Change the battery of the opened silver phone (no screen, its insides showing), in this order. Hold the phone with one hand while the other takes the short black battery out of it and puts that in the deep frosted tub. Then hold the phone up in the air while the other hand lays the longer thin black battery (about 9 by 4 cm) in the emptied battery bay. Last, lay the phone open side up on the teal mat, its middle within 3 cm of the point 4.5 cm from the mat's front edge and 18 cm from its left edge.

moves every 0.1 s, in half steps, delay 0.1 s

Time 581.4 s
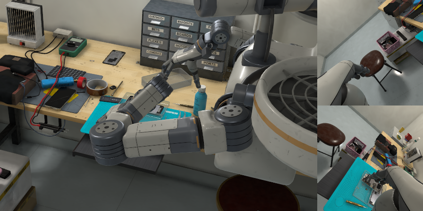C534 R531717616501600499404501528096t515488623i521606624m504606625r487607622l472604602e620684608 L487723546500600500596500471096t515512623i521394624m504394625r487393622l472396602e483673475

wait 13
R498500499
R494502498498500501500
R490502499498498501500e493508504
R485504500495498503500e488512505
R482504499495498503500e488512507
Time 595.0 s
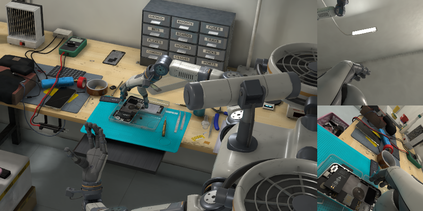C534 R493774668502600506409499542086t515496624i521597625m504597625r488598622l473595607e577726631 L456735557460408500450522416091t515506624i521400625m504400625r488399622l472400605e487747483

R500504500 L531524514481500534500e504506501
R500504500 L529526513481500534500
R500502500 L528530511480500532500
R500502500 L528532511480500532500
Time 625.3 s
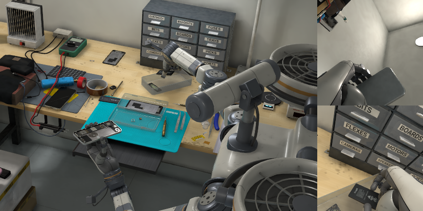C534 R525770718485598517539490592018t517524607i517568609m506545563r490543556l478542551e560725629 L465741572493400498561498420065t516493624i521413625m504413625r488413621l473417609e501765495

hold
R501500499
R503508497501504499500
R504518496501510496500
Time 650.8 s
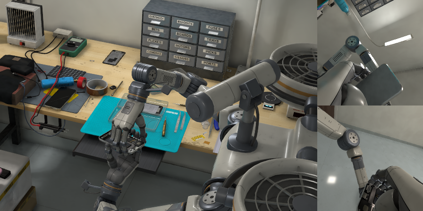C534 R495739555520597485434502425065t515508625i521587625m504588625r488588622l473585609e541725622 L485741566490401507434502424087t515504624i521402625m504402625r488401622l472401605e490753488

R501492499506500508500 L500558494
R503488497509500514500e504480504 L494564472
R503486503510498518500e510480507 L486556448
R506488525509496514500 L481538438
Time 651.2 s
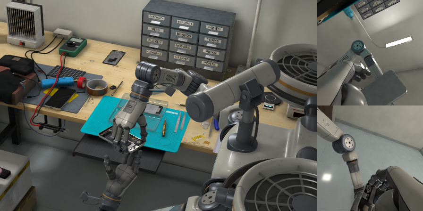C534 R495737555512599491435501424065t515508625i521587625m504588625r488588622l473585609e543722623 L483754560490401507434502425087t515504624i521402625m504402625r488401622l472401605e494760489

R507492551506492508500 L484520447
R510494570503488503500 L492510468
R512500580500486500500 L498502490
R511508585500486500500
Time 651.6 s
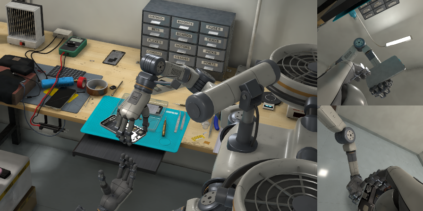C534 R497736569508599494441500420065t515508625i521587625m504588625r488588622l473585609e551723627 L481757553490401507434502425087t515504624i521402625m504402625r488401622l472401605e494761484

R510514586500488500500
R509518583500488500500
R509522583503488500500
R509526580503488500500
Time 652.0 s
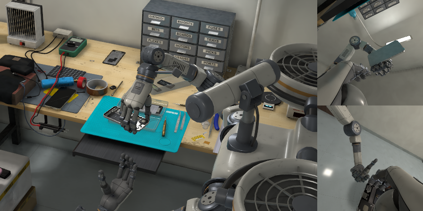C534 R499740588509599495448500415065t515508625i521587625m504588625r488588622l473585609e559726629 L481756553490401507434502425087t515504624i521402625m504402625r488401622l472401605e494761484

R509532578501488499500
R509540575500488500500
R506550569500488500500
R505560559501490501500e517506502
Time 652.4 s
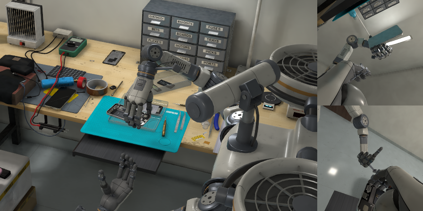C534 R501749605509599495456500410065t515508625i521587625m504588625r488588622l473585609e564728630 L481756553490401507434502425087t515504624i521402625m504402625r488401622l472401605e494761484

R504568551503490500500 Le506504497
R504568540501492501500
R502564530500494500500
R502556524500494500500
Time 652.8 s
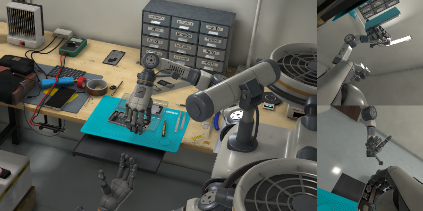C534 R502764614510599496461500408065t515508625i521587625m504588625r488588622l473585609e567731630 L481756553490401506434502425087t515504624i521402625m504402625r488401622l472401605e495761484

R501550520501494501500
R500540517501496501500
R500528511
R502516507
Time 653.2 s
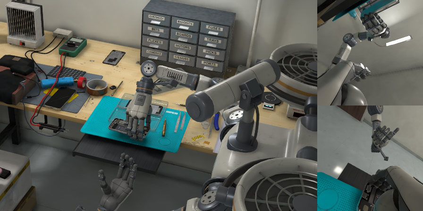C534 R502773618510599496464500407065t515508625i521587625m504588625r488588622l473585609e567733630 L481756553490401506434502425087t515504624i521402625m504402625r488401622l472401605e495761484

hold
hold
hold
R499500499
R500506497
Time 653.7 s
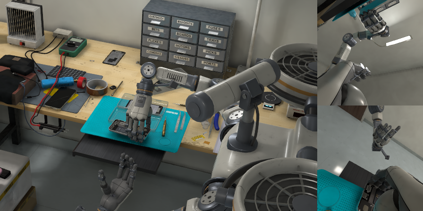C534 R502774618509600497464500407065t515508625i521587625m504588625r488588622l473585609e567733630 L481756553490401506434502425087t515504624i521402625m504402625r488401622l472401605e495761484

R501510496501500499500
R501510496500500497500
R498508496
R499510499
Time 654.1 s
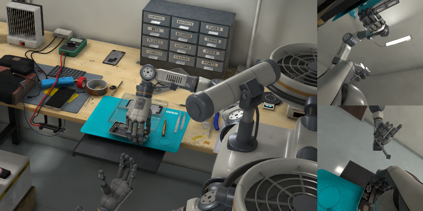C534 R503776617511599497464501407065t515508625i521587625m504588625r488588622l473585609e566734630 L481756553490401506434502425087t515504624i521402625m504402625r488401622l472401605e495761484

R500510500
R500510500
R500508500
R500508500
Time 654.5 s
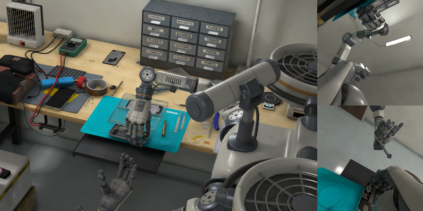C534 R503779617511599497464501407065t515508625i521587625m504588625r488588622l473585609e566735629 L481756553490401506434502425087t515504624i521402625m504402625r488401622l472401605e495761484

R500506500
R499506499
R500500500
hold
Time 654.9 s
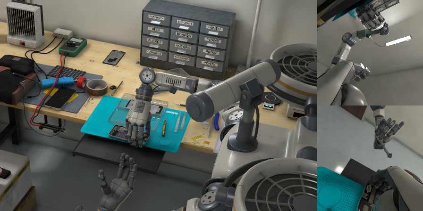C534 R503779617511599497464501407065t515508625i521587625m504588625r488588622l473585609e567735629 L481756553490401506434502425087t515504624i521402625m504402625r488401622l472401605e495761484

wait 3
Rt499537493r500495500l500499500
Rt499519499i500490500m500494500r500497500
Rt501500500i500499500m500499500r500499500l500501500
Rt500498500i500502500m500502500r500502500l500501500
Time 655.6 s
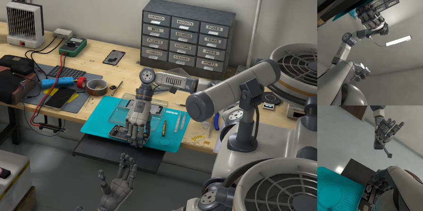C534 R503779617511599497464501407066t515507625i521588625m504588626r487588622l473584609e567735629 L481756553490401506434502425087t515504624i521402625m504402625r488401622l472401605e495761484

Rt500497500i500504500m500504500r500504500l500504500
Rt500493500i500507500m500507500r500508500l500508498
Ri500506500m500505500r500505500
Rt500497500i500501500m500501500r500501500l500505498
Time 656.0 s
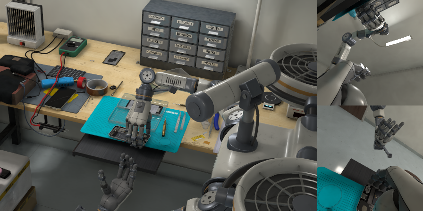C534 R503779617511599497464501407078t515501625i521593625m504594626r487594622l473591609e567735629 L481756553490401506434502425087t515504624i521402625m504402625r488401622l472401605e495761484

Rt500501500
hold
hold
R500496500
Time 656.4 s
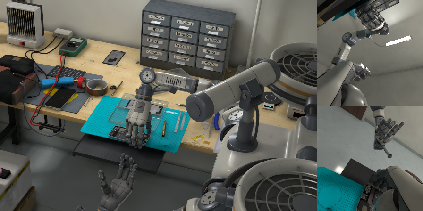C534 R503779617511599497464501407078t515500625i521593625m504594626r487594622l473593608e567735629 L481756553490401506434502425087t515504624i521402625m504402625r488401622l472401605e495761484

R500490500
R500482500
R500476500
R499462499
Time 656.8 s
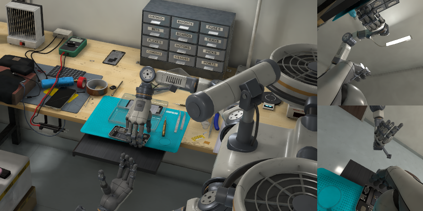C534 R503776617511599497464501407078t515500625i521593625m504594626r487594622l473593608e566734630 L481756553490401506434502425087t515504624i521402625m504402625r488401622l472401605e495761484

R497446497
R490434488
R478426474
R468428461
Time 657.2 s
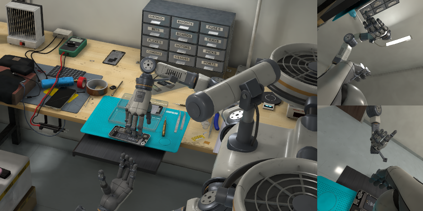C534 R501764615510599496464501407078t515500625i521593625m504594626r487594622l473593608e562731629 L481756553490401506434502425087t515504624i521402625m504402625r488401622l472401605e495761484

R461436454
R462446456
R469456463
R479470475500502500500
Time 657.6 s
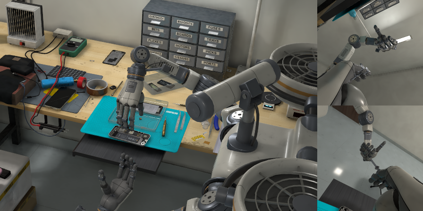C534 R493751606511599496464501407078t515500625i521593625m504594626r487594622l473593608e552728627 L481756553490401506434502425087t515504624i521402625m504402625r488401622l472401605e495761484

R490488490
R497498497500500500500
R500502500
hold
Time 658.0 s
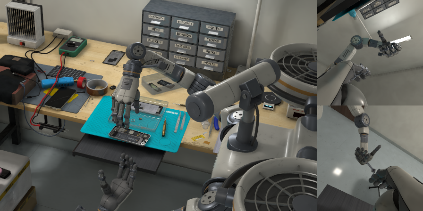C534 R491748604511599497463501407078t515500625i521593625m504594626r487594622l473593608e550728626 L481756553490401506434502425087t515504624i521402625m504402625r488401622l472401605e495761484

hold
R500500500
hold
hold
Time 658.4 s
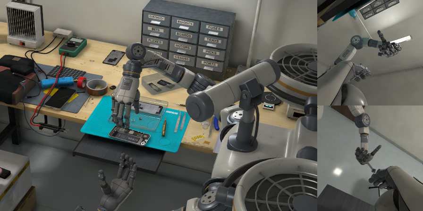C534 R491748604511599497464501407078t515500625i521593625m504594626r487594622l473593608e550728626 L481756553490401506434502425087t515504624i521402625m504402625r488401622l472401605e495761484

hold
hold
hold
hold
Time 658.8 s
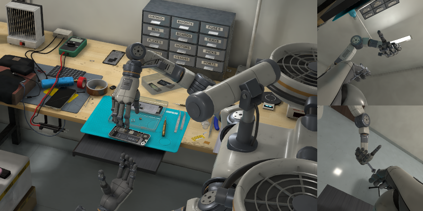C534 R491748604511599497464501407078t515500625i521593625m504594626r487594622l473593608e550728626 L481756553490401506434502425087t515504624i521402625m504402625r488401622l472401605e495761484

done
